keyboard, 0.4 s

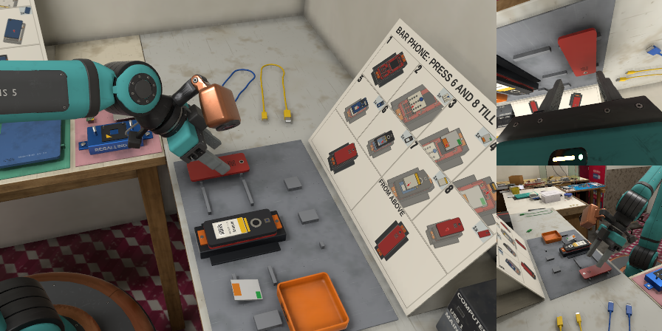R -52 594 645, 60 78 17, -27 -1 96, 62. Camera 649, 1 69 72, 100 -1 0

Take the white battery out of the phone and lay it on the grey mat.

> d13 r6 s80 x24
